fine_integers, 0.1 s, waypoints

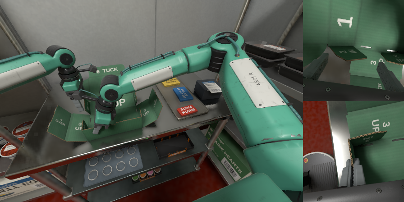R 492 95 61, 0 48 -88, 100 -1 0, 3. L 651 148 99, -1 -1 -100, -100 3 1, 100. Base. Head -18 40. Camera 135 -26 469, 73 -24 -64, -31 -95 0
49201,9470,6065,-19559,-19306,-4956,261,65125,14771,9916,21828,-22459,26,10021,0,0,0,-3126,6979

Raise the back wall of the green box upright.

49162,9470,5293,-19485,-19324,-4877,43,64545,14615,8518,21751,-22474,75,7621,2,-20,-2,-2980,6998
